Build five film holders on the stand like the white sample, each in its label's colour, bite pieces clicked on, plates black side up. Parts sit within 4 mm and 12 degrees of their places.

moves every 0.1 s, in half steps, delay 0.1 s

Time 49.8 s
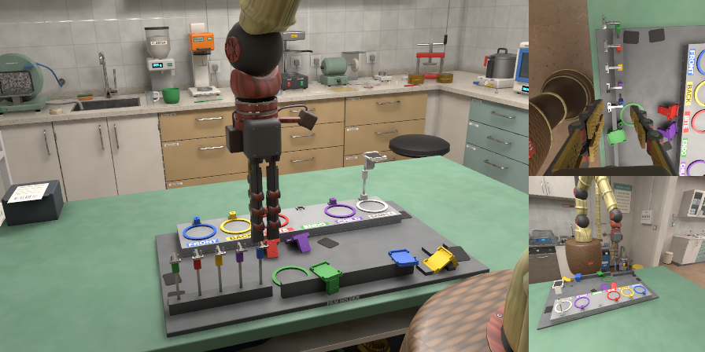C520 R494583422499600504474496596044e539435365

R504514498503500503500
R504524498
R503526500
R501526501
R503518500501500501477
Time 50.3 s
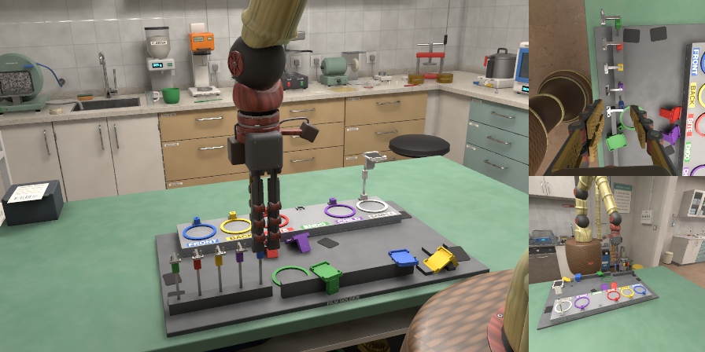C520 R494588422498600505474494596044e537437367

R503510500
hold
R503498497500500500500
hold
hold
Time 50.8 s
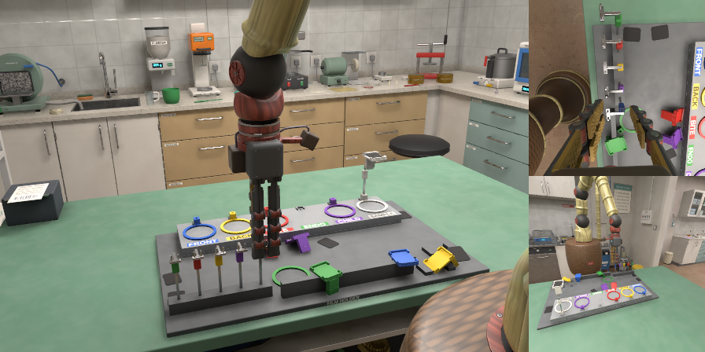C520 R494591422498600506474494596037e536438369

hold
R503496500
hold
hold
R503474500500500500492
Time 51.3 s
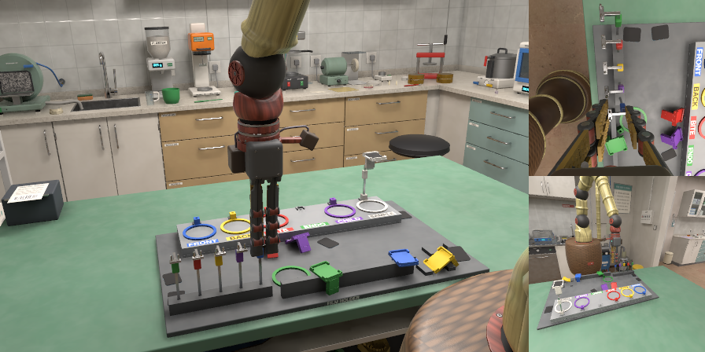C520 R494591422498600506474494596027e536438369

R503452500
R503440500
R501446501
R485454527
R467460559
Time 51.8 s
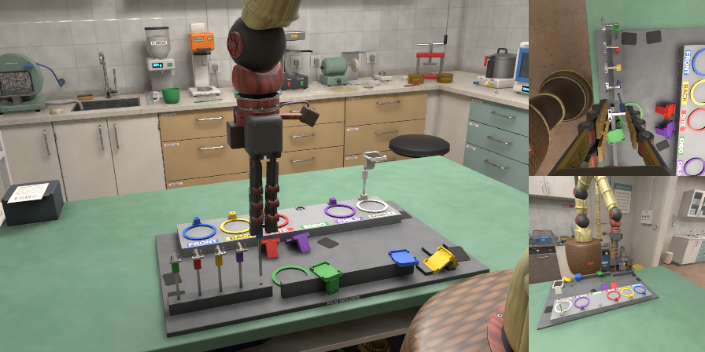C520 R494580422498600506474494596026e540434364

R453470585
R447476595
R447480598
R447482598501500501500
R445484597
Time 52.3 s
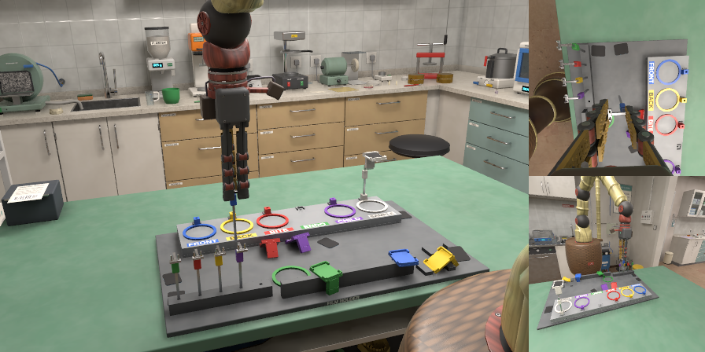C520 R479573447498600505474495596026e532441377

R445490597
R445494600
R445498600501500501500
R445502600
R448510594
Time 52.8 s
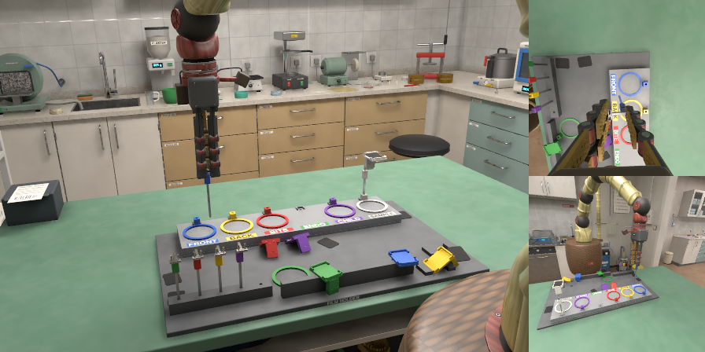C520 R464572472499600504474496596026e521455394

R459518576
R471524555
R485524527
R497518509
R503508497
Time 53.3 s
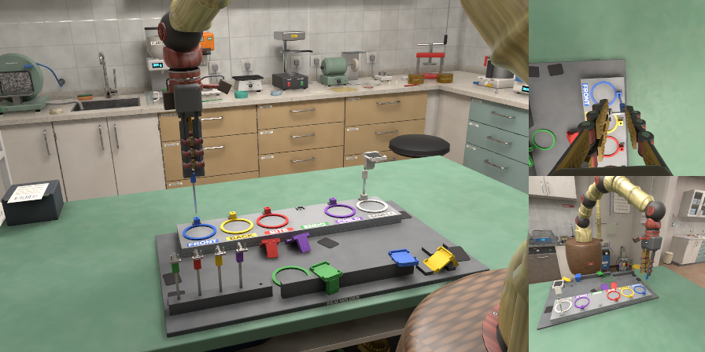C520 R457579485498600505474495596026e516468403

hold
hold
R503498500
hold
hold
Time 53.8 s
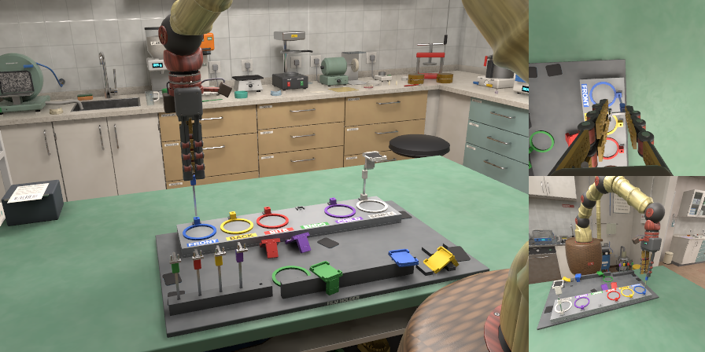C520 R457579485498600505474495596026e516468403

R504496498500500500500
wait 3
R503496497
R504498496501500501500
hold
R504500498501500501500
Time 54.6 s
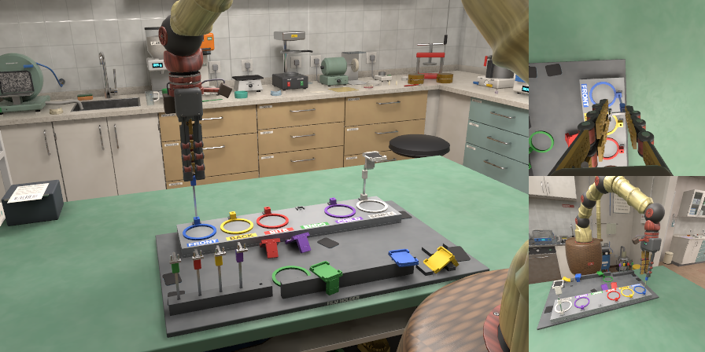C520 R457579485498600505474494596026e516468402

R504502498
R504506498
R504506498
R504506498
R503504497
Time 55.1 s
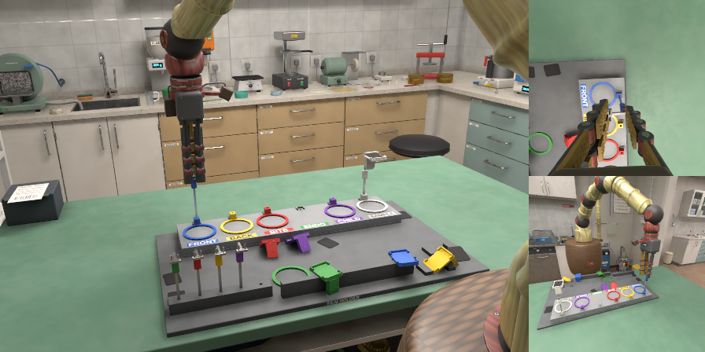C520 R457581485497600506474494596026e516468403

hold
hold
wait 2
R503504500
R503512500
R503514500
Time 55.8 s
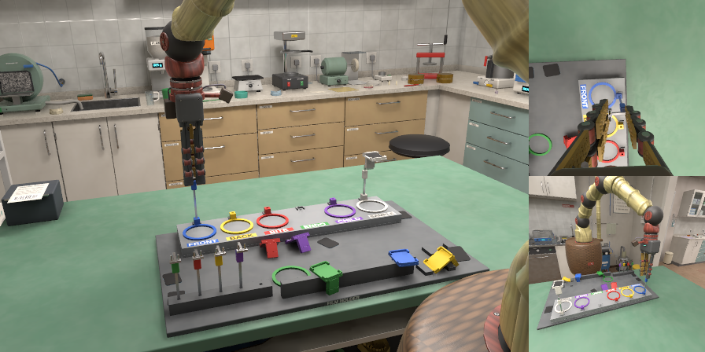C520 R457583484497600506474494596026e515469403

R503510500
R503514500
R503522497
R503518497
R503508497
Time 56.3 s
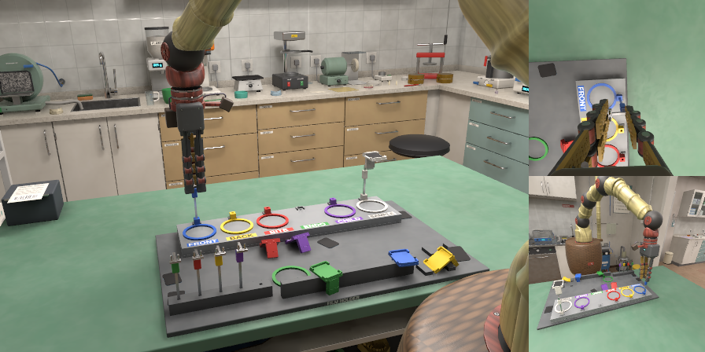C520 R457587485497600506474494596026e515471404

hold
R504498498
hold
hold
hold
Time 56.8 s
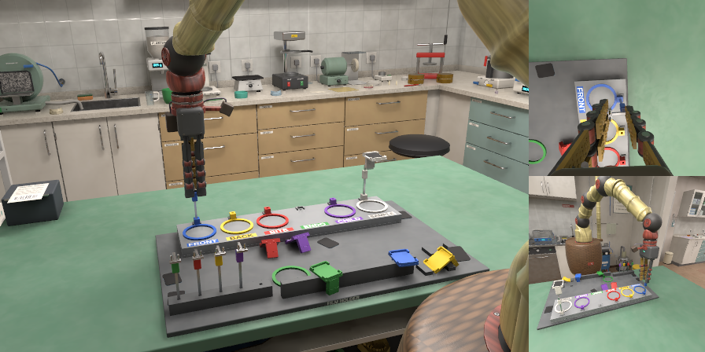C520 R457589485497600506474494596026e515472404

R503498500500500500510
R503498500500500500508
hold
hold
hold
hold
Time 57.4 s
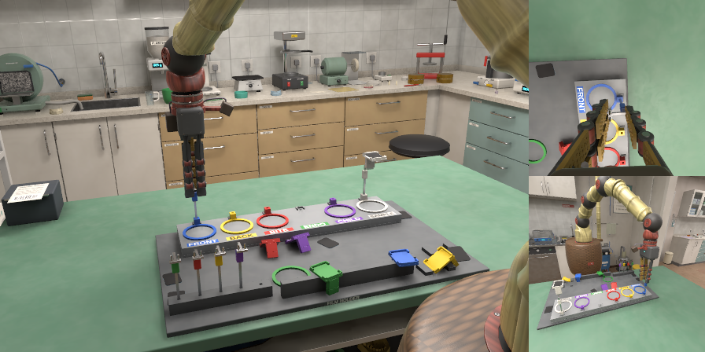C520 R457589485497600505474494596030e514473405

R503494497
hold
R503486497500500500507
R504474498
R506460497501500501509
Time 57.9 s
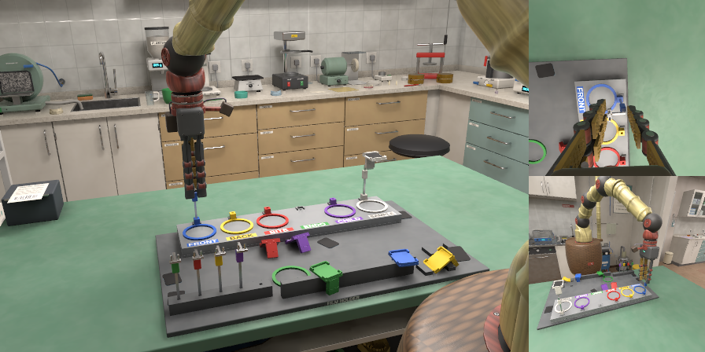C520 R457588485498600506474494596035e515471404

R507454490
R514454470500500500500
R528460441
R537468417
R545474402
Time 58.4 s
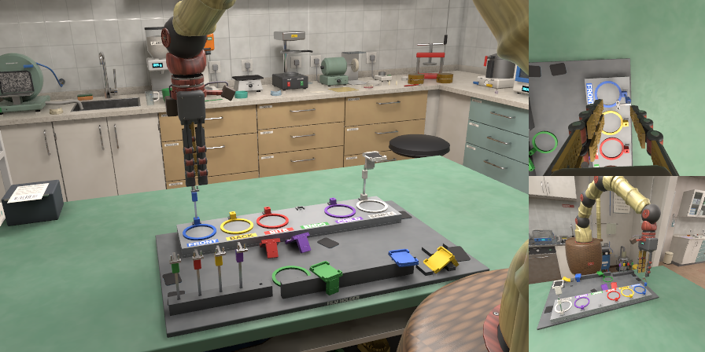C520 R460579477497600506474493596044e520459395

R546480398
R546486398
R545492399
R545494399
R546496398
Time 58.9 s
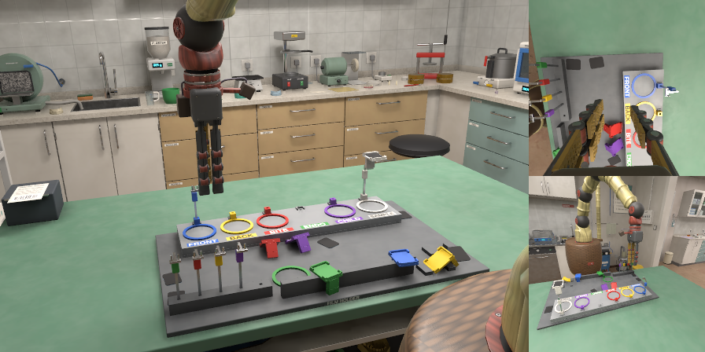C520 R470575454497600507474493596044e526446382

R546496398
R546502398
R546508401
R541516412
R532522434
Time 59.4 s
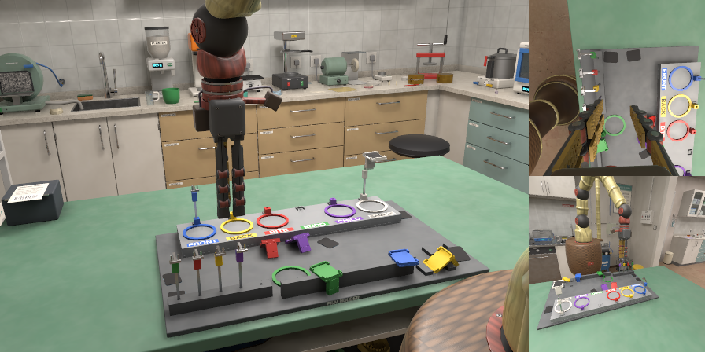C520 R482577426497600507474493596044e536435365

R518526460
R508524483
R504516496
hold
hold
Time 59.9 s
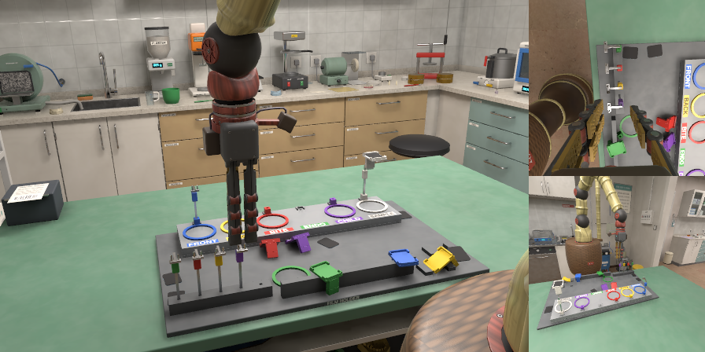C520 R485583419497600506474494596044e535436364

hold
hold
hold
hold
hold
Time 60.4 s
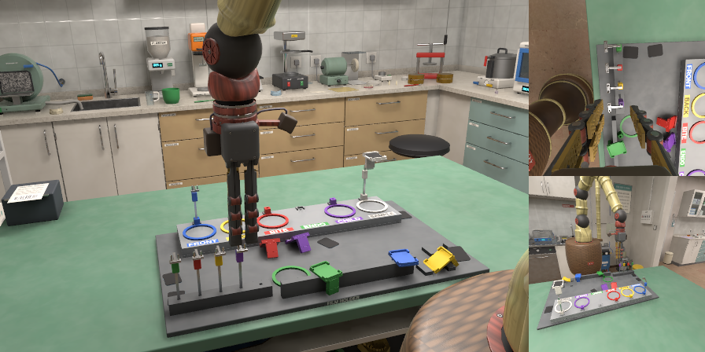C520 R485583419497600506474494596044e536436364

R503506500
R503514500
R503524500499500499500
R503528500
R503526500
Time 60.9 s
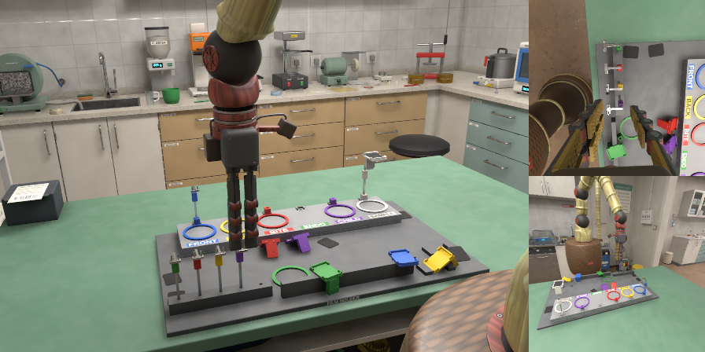C520 R485586419498600505474495596044e533439367

R503516500501500501478
R503506500
R504502498
R503500500500500500500
hold
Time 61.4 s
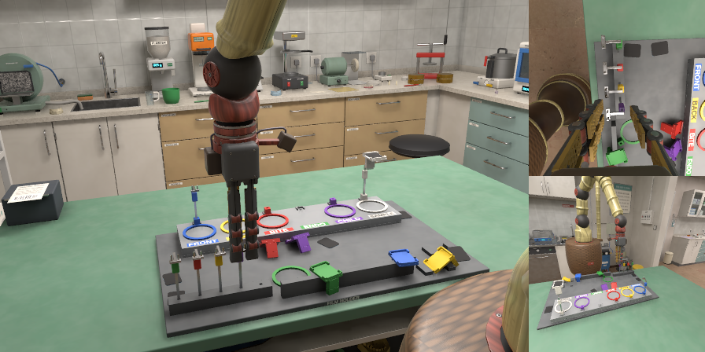C520 R485590420498600506474494596044e532440368

hold
hold
hold
hold
hold
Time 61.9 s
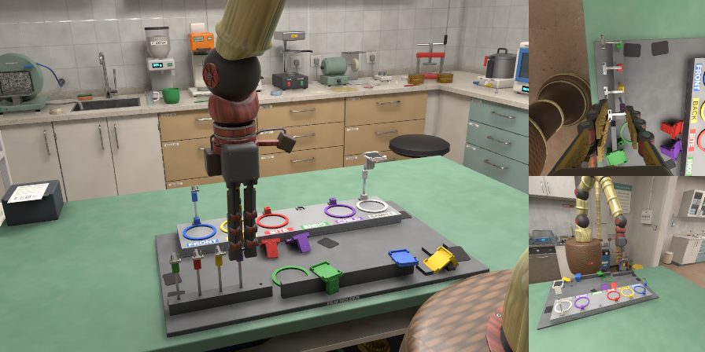C520 R485591420498600505474494596027e532440368

R503474497500500500492
R501450499
R501436499
R507440504
R525448534
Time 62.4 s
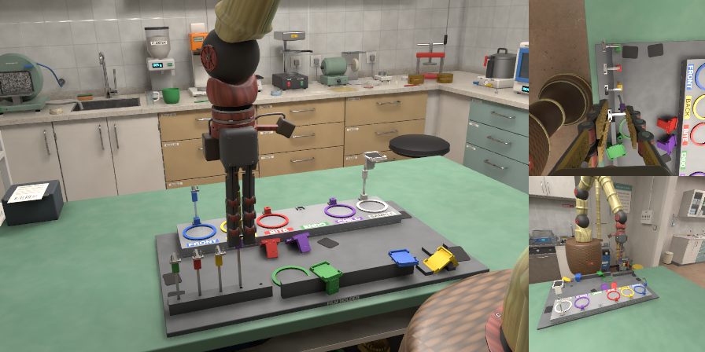C520 R485583420498600506474494596027e535436365

R546454571
R561466593
R564472601
R566478600
R566482600
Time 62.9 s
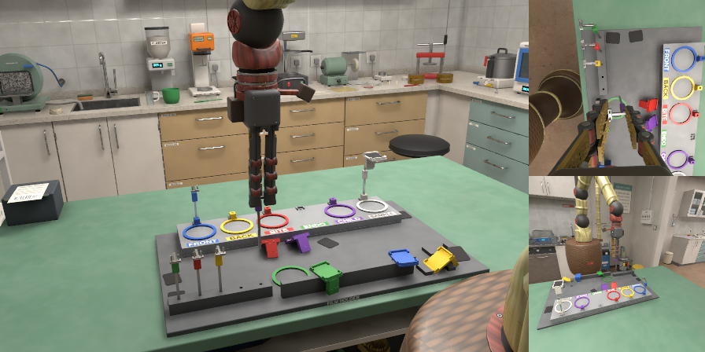C520 R497573439498600504474495596026e543435371

R564484601
R566488602
R566490602
R566492602
R566496602
